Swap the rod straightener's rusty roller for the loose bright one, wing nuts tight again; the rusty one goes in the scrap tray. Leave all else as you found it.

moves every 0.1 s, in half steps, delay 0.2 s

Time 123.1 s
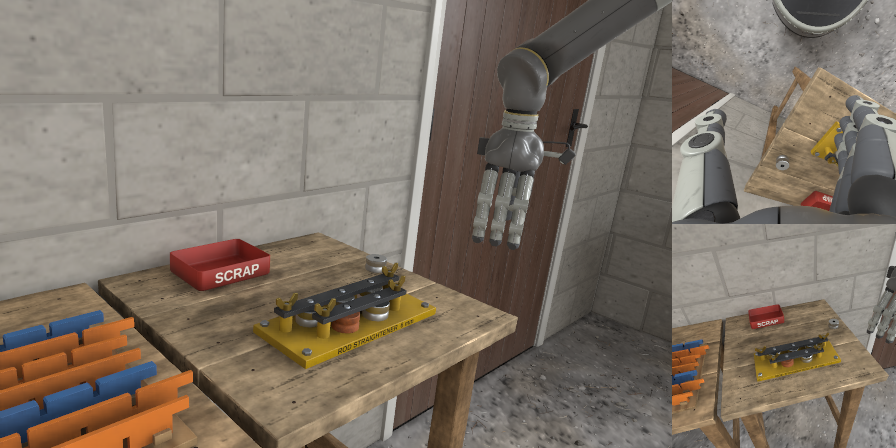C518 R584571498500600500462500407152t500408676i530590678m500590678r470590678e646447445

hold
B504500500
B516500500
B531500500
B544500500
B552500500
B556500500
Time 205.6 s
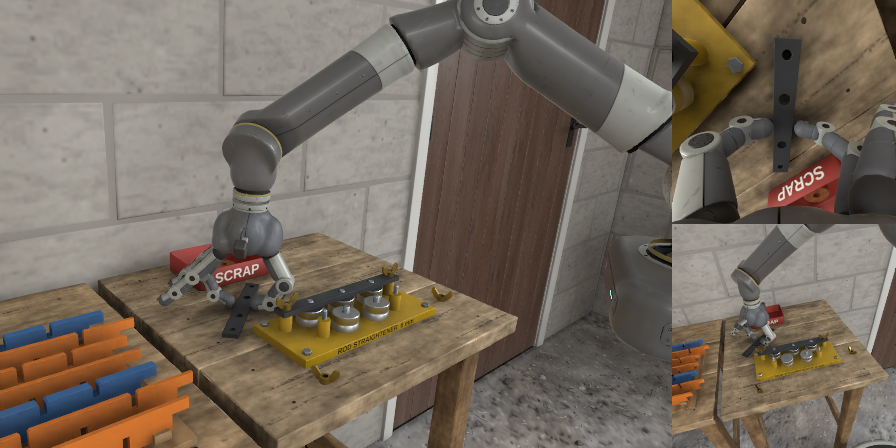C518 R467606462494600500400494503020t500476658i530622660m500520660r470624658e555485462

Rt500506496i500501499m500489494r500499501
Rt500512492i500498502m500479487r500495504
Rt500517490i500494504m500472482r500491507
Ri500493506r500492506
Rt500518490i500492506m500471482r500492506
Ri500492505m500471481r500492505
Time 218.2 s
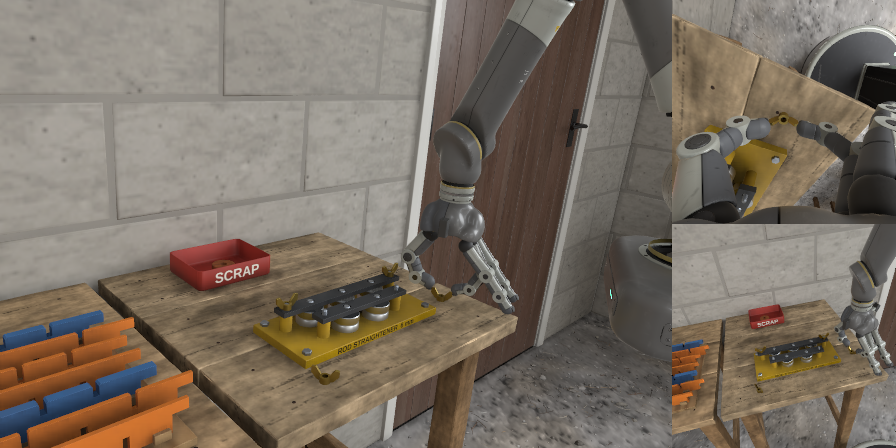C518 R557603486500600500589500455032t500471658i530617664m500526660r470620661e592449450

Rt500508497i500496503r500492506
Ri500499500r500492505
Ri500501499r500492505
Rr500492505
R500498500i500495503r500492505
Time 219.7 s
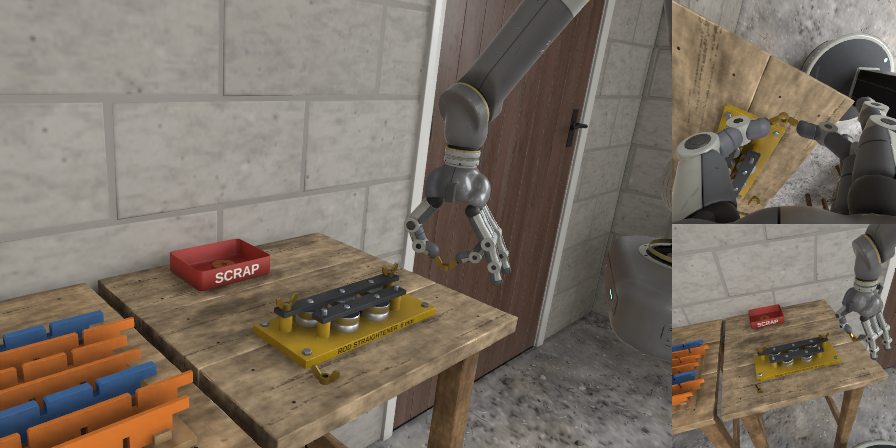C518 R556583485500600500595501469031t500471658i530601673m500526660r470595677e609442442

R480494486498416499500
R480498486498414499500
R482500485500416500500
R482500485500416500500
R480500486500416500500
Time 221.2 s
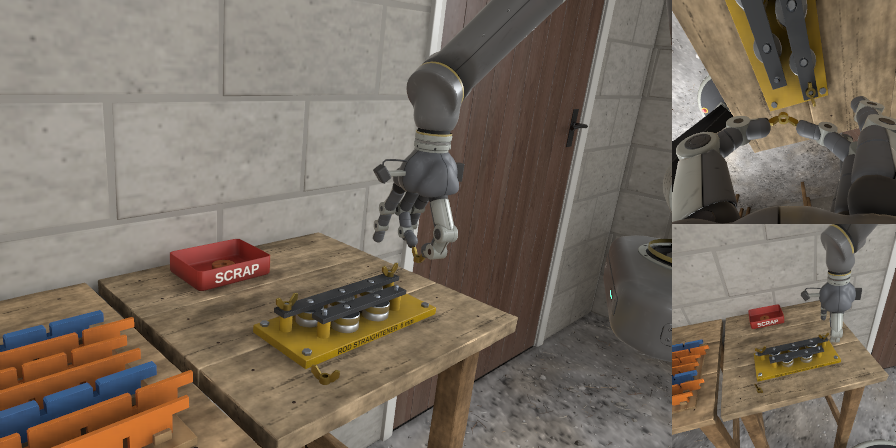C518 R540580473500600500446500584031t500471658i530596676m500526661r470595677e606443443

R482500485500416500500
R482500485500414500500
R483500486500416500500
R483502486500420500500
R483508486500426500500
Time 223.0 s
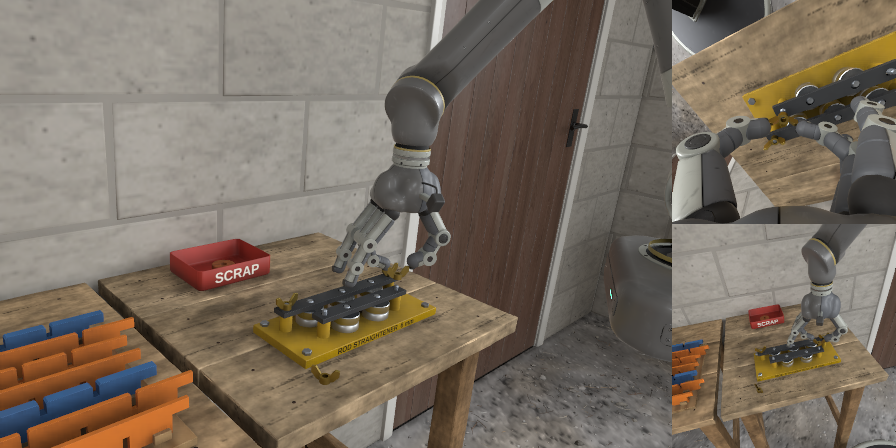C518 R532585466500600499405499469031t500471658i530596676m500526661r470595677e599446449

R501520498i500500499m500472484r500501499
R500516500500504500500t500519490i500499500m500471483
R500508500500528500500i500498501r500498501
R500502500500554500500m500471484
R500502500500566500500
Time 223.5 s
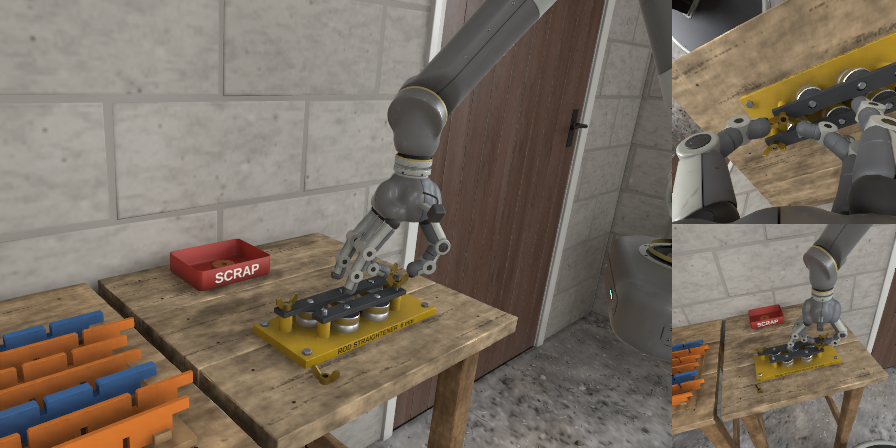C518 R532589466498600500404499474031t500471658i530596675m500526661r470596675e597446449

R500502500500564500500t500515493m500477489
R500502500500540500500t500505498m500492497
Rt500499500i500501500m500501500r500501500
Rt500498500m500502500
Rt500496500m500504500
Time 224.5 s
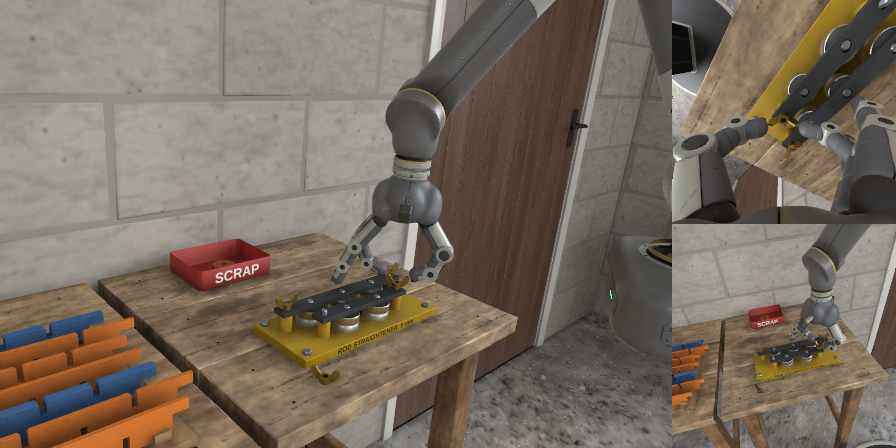C518 R532589466499600501402499521039t500468658i530599675m500530661r470599674e596446447

R504504473497490498500t500497500i500514490m500503500r500513490
R514510476498488499500t500496500i500510492m500504500r500509493
R525514486500490500500t500497500i500506495m500503500r500504496
R518506503500494500500t500495505m500505504r500505496
R503498520i500502498m500505506r500505496
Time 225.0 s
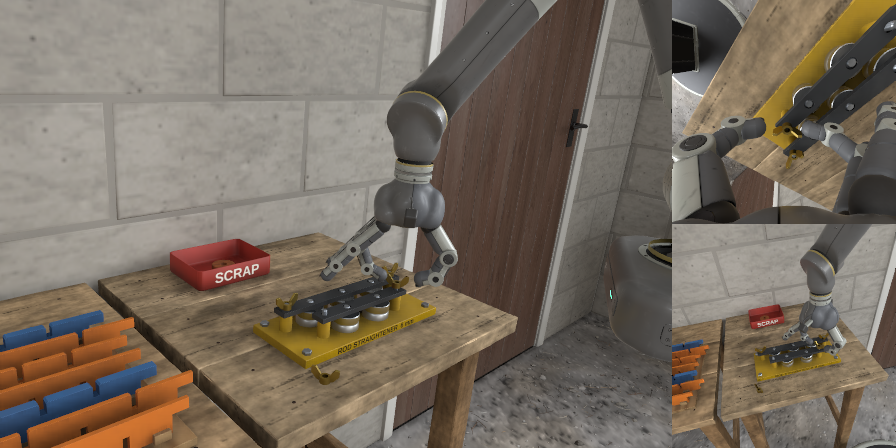C518 R535591462500600500401500514046t500464658i530622659m500534661r470620661e596446446

R501494533500498500500t500495507m500505507
R511492537t500498503m500502504r500501499
R529492535t500495508m500504508r500501499
R546492528500498500500t500499503m500501505r500502498
R558490504t500494508m500504510
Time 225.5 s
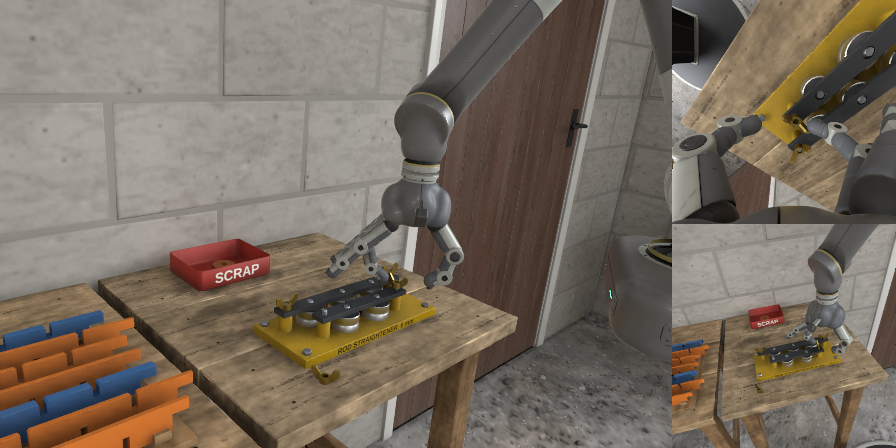C518 R538590468499600500401499511061t500458666i530624657m500542669r470623658e599445448

R557492474t500498503m500500505
R530494450501498498500t500497505m500499507
R495498441t500499503m500495504
R459500457500496497500m500496503
R440502485t500500501m500498500
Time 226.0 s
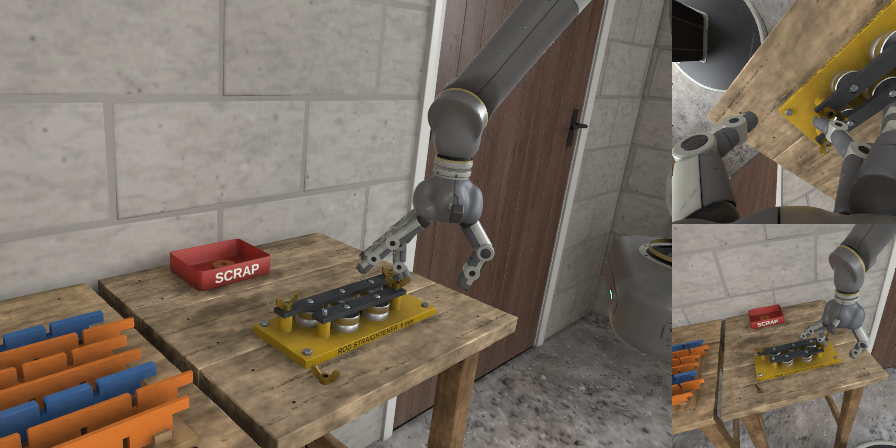C518 R549588464499600501401499510075t500451675i530624657m500550680r470623659e607442443

R444502527498496499500m500502499
R469502554m500504498
R511502557499498502500m500504498
R543500543m500503498
R557500506502498501500m500500498
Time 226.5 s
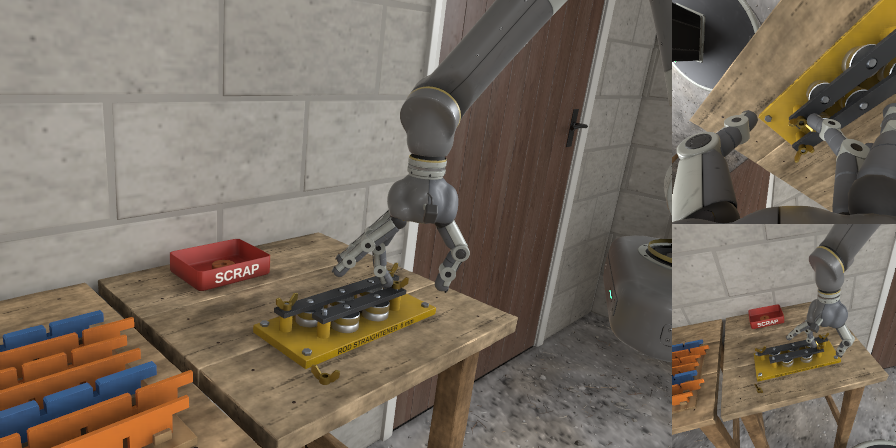C518 R539589468500600500400501507071t500451676i530624657m500546680r470623659e601445447

R551500470
R521500446500498500500m500495499
R485500441498496499500m500494499
R452502464m500495499
R437502495501496498500
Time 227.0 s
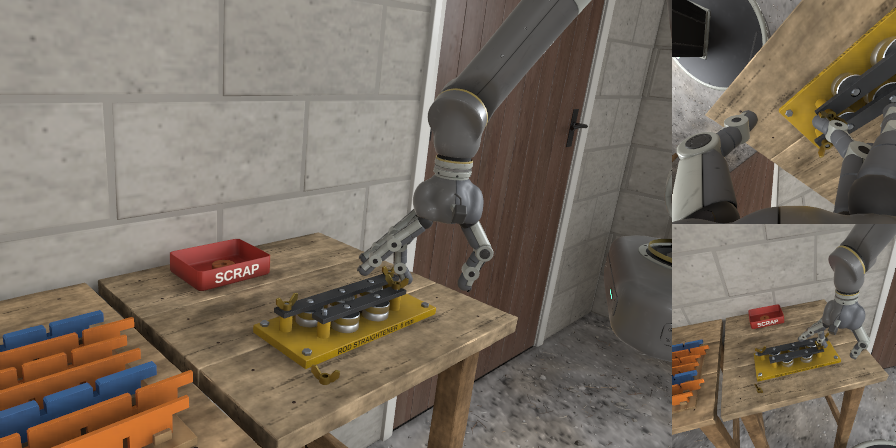C518 R549588464499600500400499506073t500451676i530624657m500548678r470623659e607442443

R451502534500496500500
R481502558500496500500m500505501e484510533
R520500555m500505501
R549500535500498500500m500503501
R558500494
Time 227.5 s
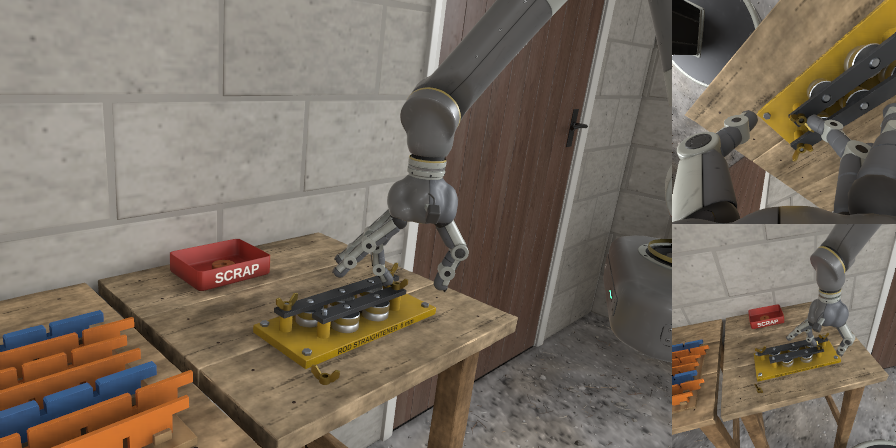C518 R539589469500600500400500502072t500451676i530624657m500546678r470623659e601445449

R546500462500498500500
R510500444m500495500
R474502443m500495500
R449502472500496500500
R438502508500494500500
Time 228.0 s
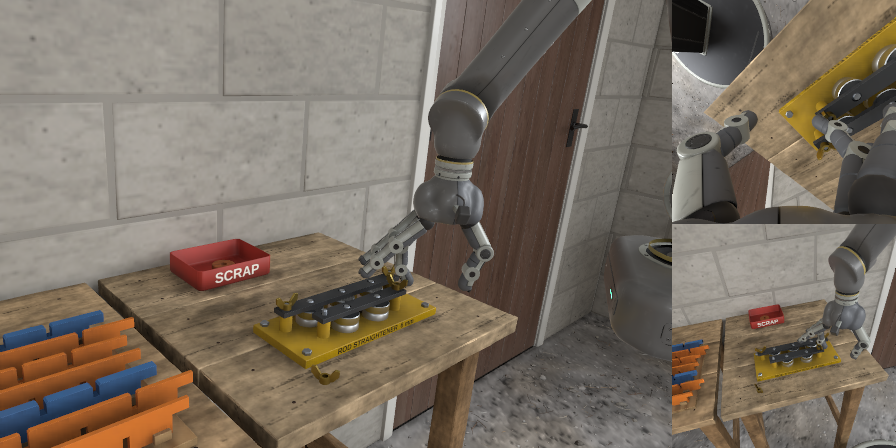C518 R548589464499600500400499502072t500451676i530624657m500547678r470623659e606442444

R457502543m500503500
R489502561498498499500m500504500
R529500550500498500500m500504500
R556500525
R556498486500498500500
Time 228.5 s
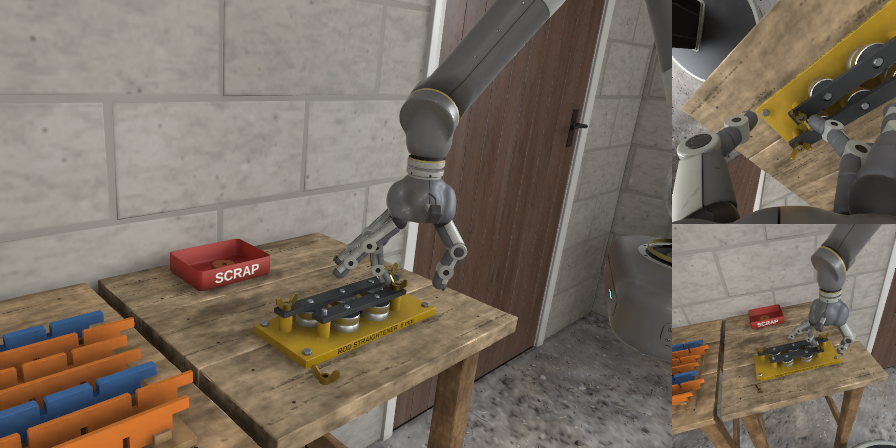C518 R540589470500600500400500498073t500451676i530624657m500547678r470623659e601445449

R539500454500498500500
R502502445500498500500m500495499
R468500448m500495499
R451502475500496497500
R451502504
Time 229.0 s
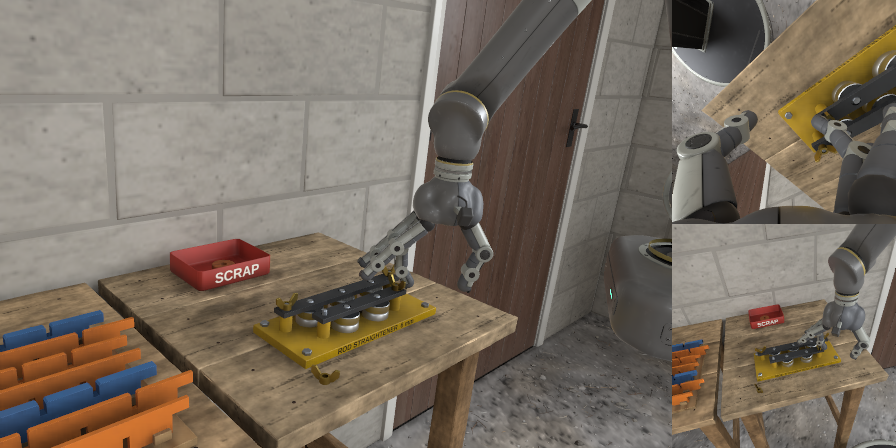C518 R548589464499600500400499497070t500451676i530624657m500545677r470623659e606443445

R464502524500498500500m500504501
R484502530m500505501
R498500530m500506501
R505500535m500507501
R513500536m500506501
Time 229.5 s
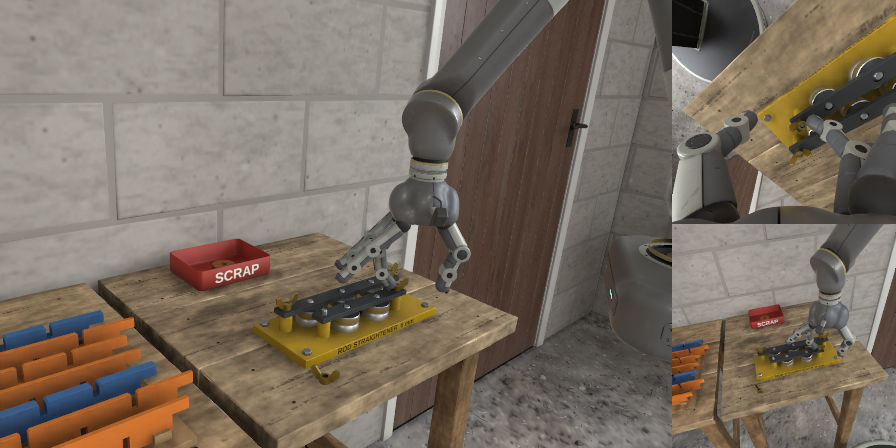C518 R540590465500600500400500494068t500451676i530624657m500542677r470623659e601445448

R521500537m500505501
R516500526m500499501
R510500514m500491500
R506500509m500486500
Rm500483500
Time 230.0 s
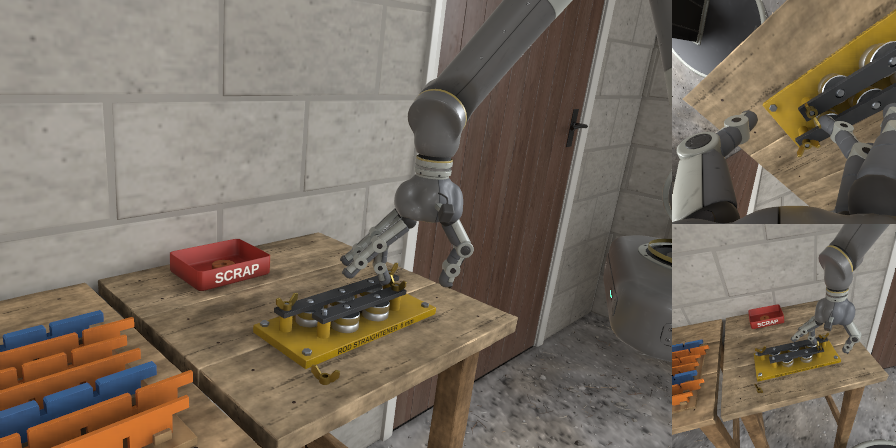C518 R542589470500600500400500493085t500451676i530624657m500560679r470623659e602444449

Rm500480499
Rm500478499
Rm500476498
Rm500475498
Rm500473497
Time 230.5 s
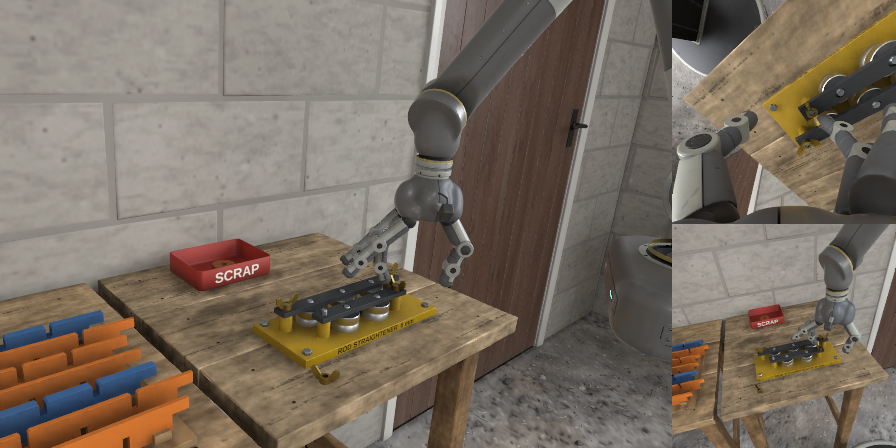C518 R542589470500600500400500493083t500451676i530624657m500558679r470623659e602444449

Rm500472497
Rm500470496
Rm500469496
Rm500468495
Rm500467495
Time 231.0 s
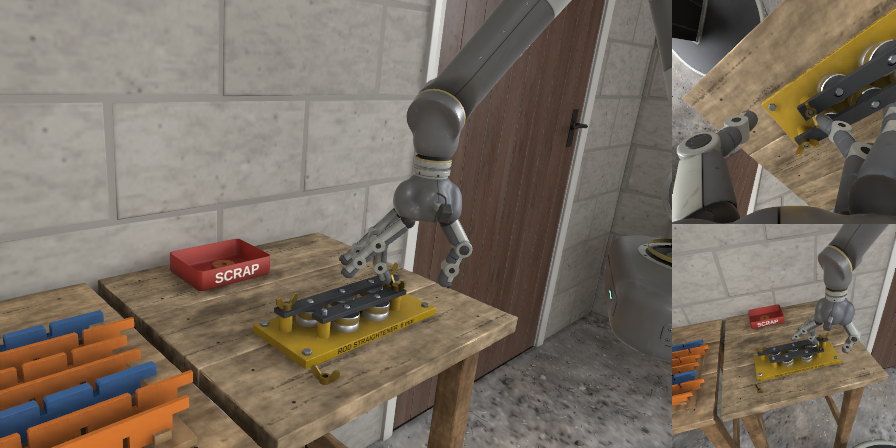C518 R542590470500600500400500493080t500451676i530624657m500555678r470623659e602445449

Rm500466494
Rm500465494
R513500506m500464493
Rm500464493
Rm500463492
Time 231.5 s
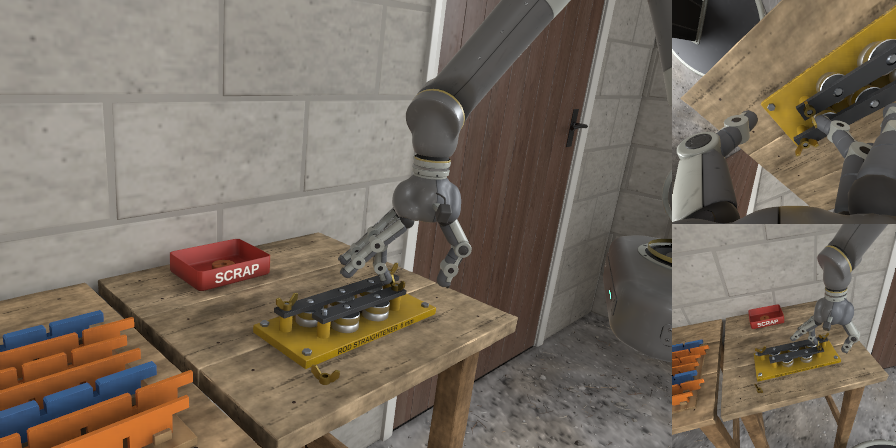C518 R541590470500600500400500493078t500451676i530624657m500553678r470623659e602445449

Rm500463492
R501498498m500462492
R483494486m500462491
R484482484m500465491
R497468490t500501498m500481495r500502498
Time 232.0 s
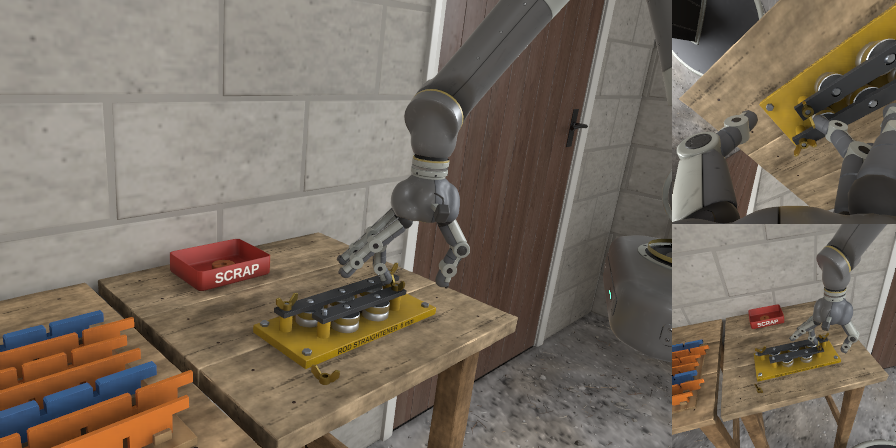C518 R539589469500600500400500494069t500451676i530624657m500544678r470623659e600445449

R496464485500504500500t500507490m500509502
R479470463500508500500t500511485m500521505
R457480436500512500500t500511484m500521504
R445490415500516500500t500509489m500512501
R441496407500518500500
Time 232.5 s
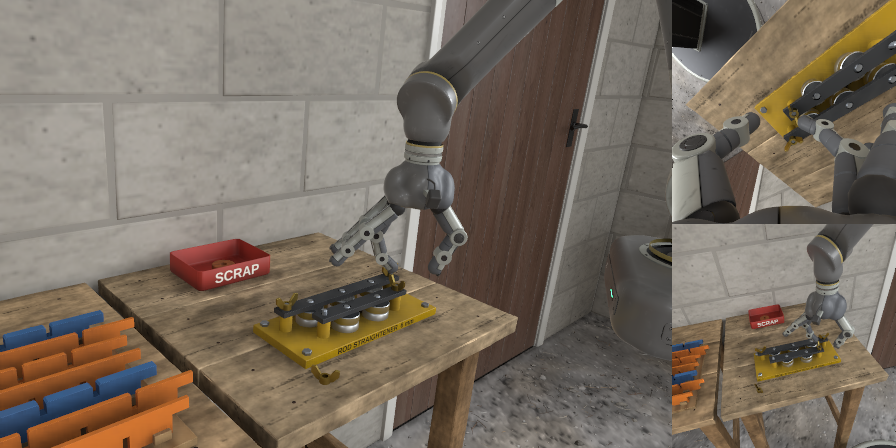C518 R534582462500600500400500499054t500460666i530624657m500538677r470622659e602444444

R439498406500518500500t500503498
R442500405500516500500t500501502m500499500
R441500407499516502500t500500508i500497503m500486497r500500499
R439502406499518502500t500492508i500501500m500495493r500502498
R441506407499516502500t500496499m500492483r500503497
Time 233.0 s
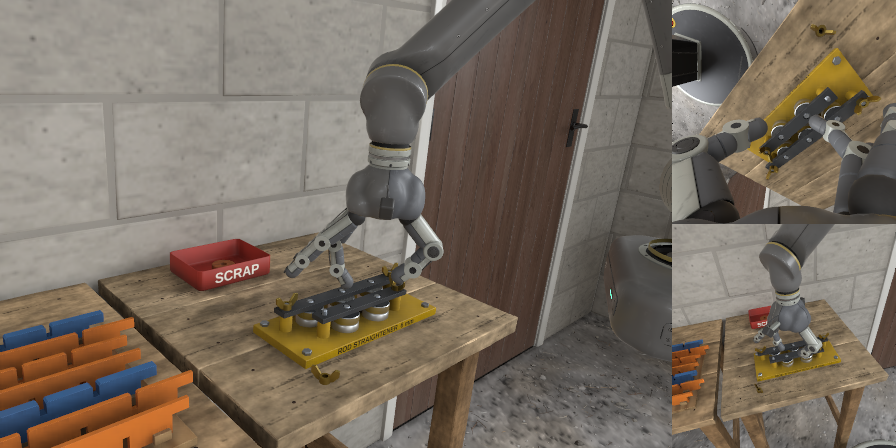C518 R518581436501600501401501515054t500467658i530624657m500545677r470622659e591448438

R450524418499514502500t500498495i500501499m500496486
R459542437499512502500m500494491
R475552463m500498497
R490550486499502502500t500500499m500498499
R501538498t500501500m500499500
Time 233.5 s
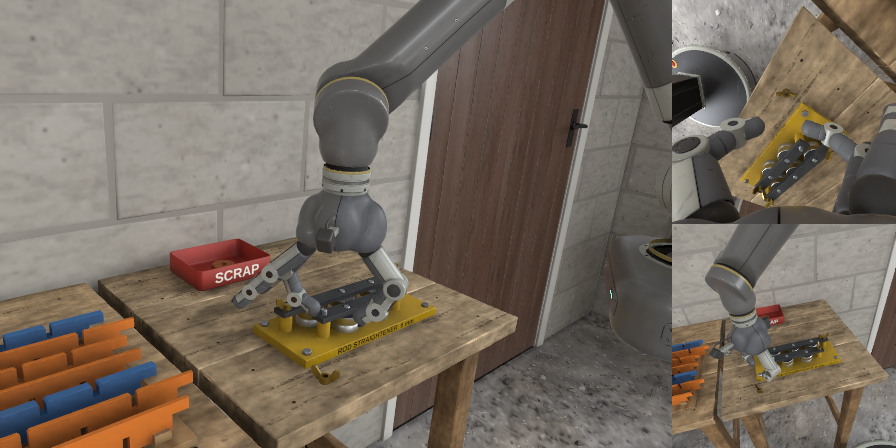C518 R504588414501600500404500529044t500464658i530624657m500531660r470620661e576456432

R503522502t500503501
R500512503
R500508503t500501501m500496499
Rt500502500m500499500r500503497
Rm500501500
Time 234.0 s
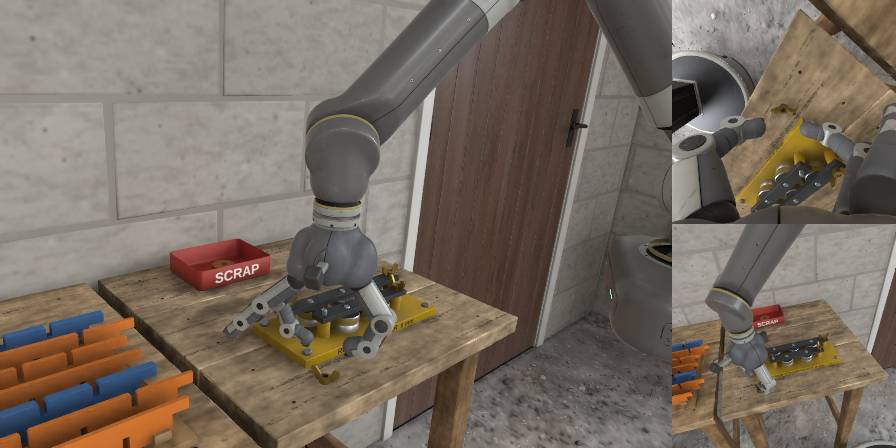C518 R504596413500600500404500529041t500466658i530625657m500530660r470620661e572458431

R500500500
Rr500503497
Rr500503497
Rr500506494
Rr500507494
hold
Rr500504497
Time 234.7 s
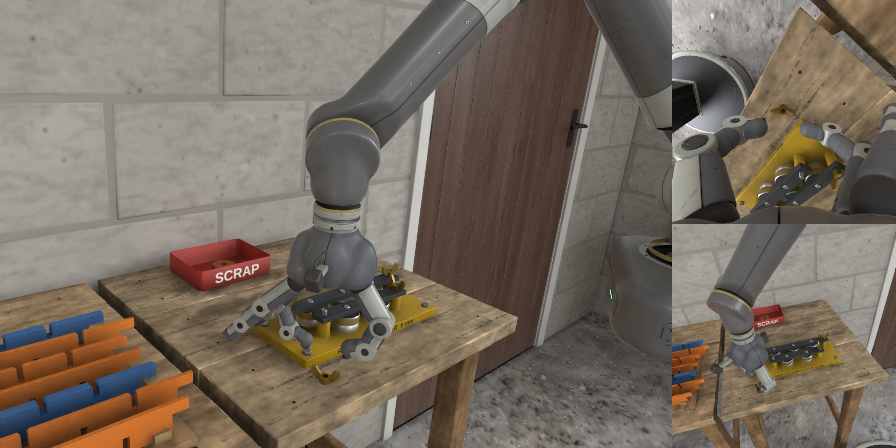C518 R504596413500600500404500529039t500467658i530625657m500530660r470618663e572458431

R501504498r500503497
R501512498
R501520498500498500500
R501522498
R501520498
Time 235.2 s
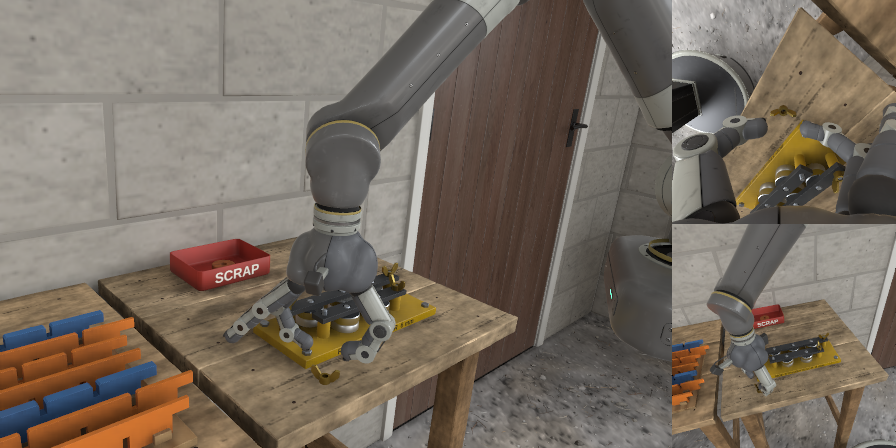C518 R504598413500600500404500529039t500467658i530625657m500530660r470624657e571459431

R500518500
R502512501
R500506500
R500504500
hold
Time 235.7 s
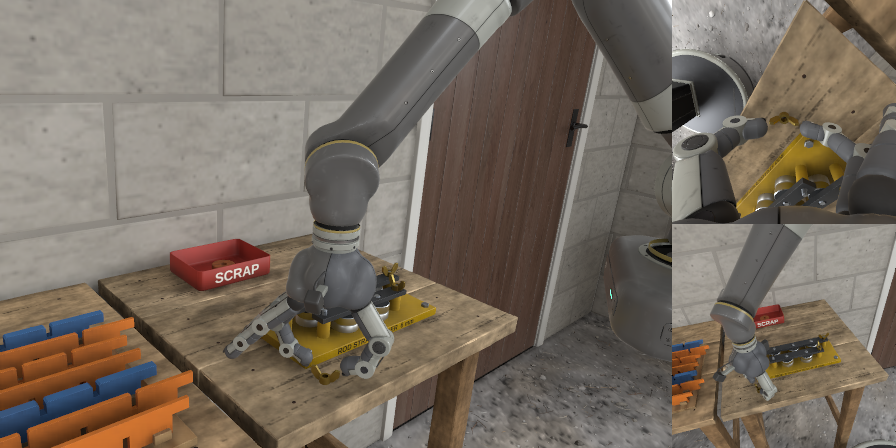C518 R504603413500600500404500528039t500467658i530625657m500530660r470625657e569461431

hold
Rt500505500m500495500
Rm500490500
Rt500505500m500495500
Rt500501500m500499500
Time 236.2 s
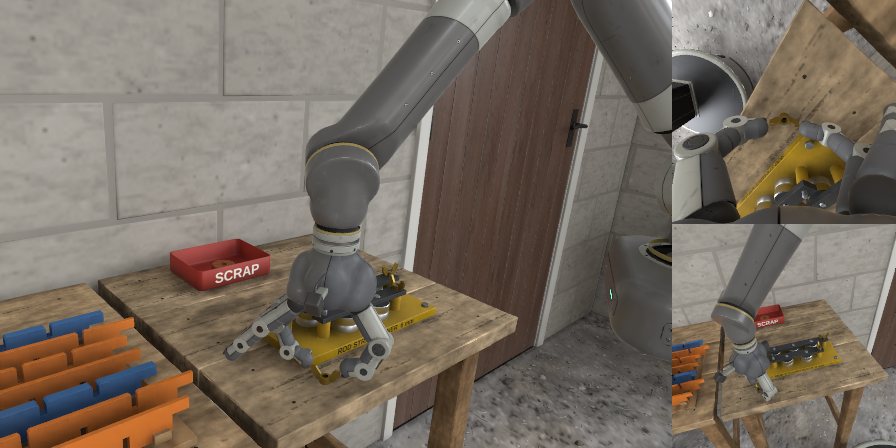C518 R504603413500600500404500528032t500470658i530625657m500526660r470625657e569461431

Rt500501498i500499501m500497498r500498502
Rt500504497i500493506m500492496r500493506
Rt500506497m500488495r500493506
Ri500492506r500492506
Rt500508497i500492506m500488495r500492506
Ri500492506r500492506
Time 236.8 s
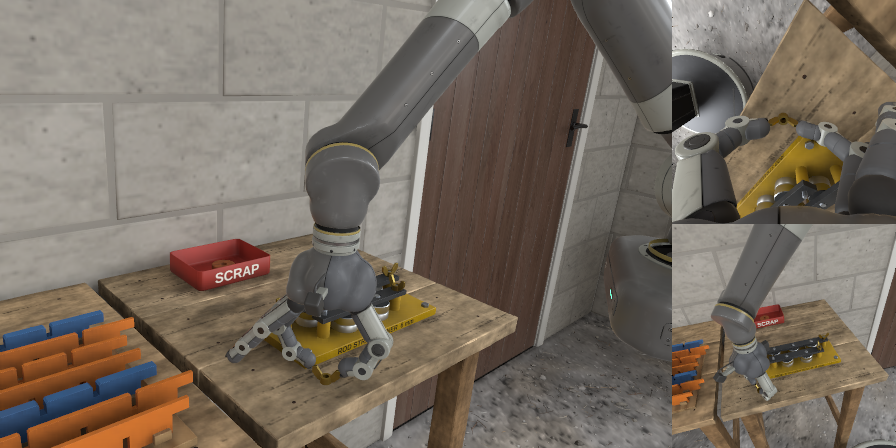C518 R504603413500600500404500528032t500470658i530619662m500525660r470619662e569461431

Ri500492505r500492505
Ri500492505r500492505
Ri500492505r500492505
Ri500492505r500492505
R500498500i500492504r500492504
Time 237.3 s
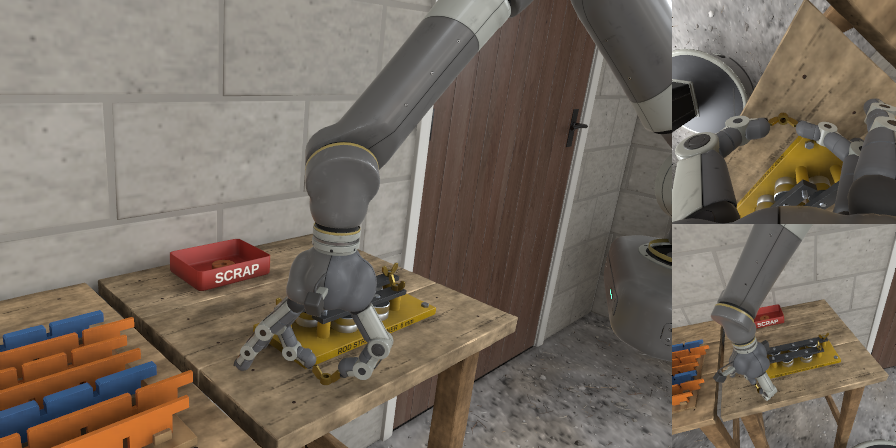C518 R504603413500600500404500528031t500470658i530607670m500525660r470607670e569461431

R500496500
R500492500i500496502r500496502
R500488500i500496502r500496502
R500480500
R500468500
